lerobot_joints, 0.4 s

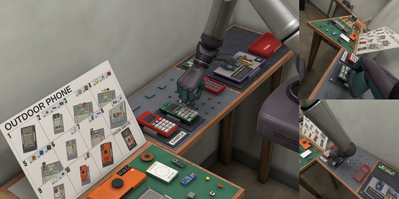R joints -2 50 -17 108 -112 -58 26, 442 39 59, 0 4 -100, 5 100 4, 0, tips 21 44 80, 17 48 125, 6 43 75, -10 40 66, -22 39 60. Torso joints 758. Base. Camera -334 1189 1071, 52 -62 -58, -78 -63 -2
{"j1.pos": -1.6, "j2.pos": 50.0, "j3.pos": -16.7, "j4.pos": 108.3, "j5.pos": -111.5, "j6.pos": -57.7, "j7.pos": 25.8, "grip.pos": 0, "thumb_x.pos": 21.4, "thumb_y.pos": 43.9, "thumb_z.pos": 80.3, "index_x.pos": 17.1, "index_y.pos": 48.5, "index_z.pos": 124.5, "middle_x.pos": 5.7, "middle_y.pos": 43.3, "middle_z.pos": 74.5, "ring_x.pos": -10.4, "ring_y.pos": 40.5, "ring_z.pos": 66.0, "little_x.pos": -22.5, "little_y.pos": 38.7, "little_z.pos": 59.8, "t1.pos": 758.0, "forward.pos": 0.0, "left.pos": 0.0, "turn_left.pos": 0.0}

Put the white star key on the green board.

{"j1.pos": -3.1, "j2.pos": 49.2, "j3.pos": -17.5, "j4.pos": 108.6, "j5.pos": -112.3, "j6.pos": -56.0, "j7.pos": 27.2, "grip.pos": 0, "thumb_x.pos": 21.4, "thumb_y.pos": 43.8, "thumb_z.pos": 81.0, "index_x.pos": 17.2, "index_y.pos": 47.1, "index_z.pos": 124.2, "middle_x.pos": 5.7, "middle_y.pos": 43.3, "middle_z.pos": 74.4, "ring_x.pos": -10.4, "ring_y.pos": 40.5, "ring_z.pos": 66.7, "little_x.pos": -22.6, "little_y.pos": 38.9, "little_z.pos": 59.9, "t1.pos": 758.2, "forward.pos": 0.0, "left.pos": 0.0, "turn_left.pos": 0.0}
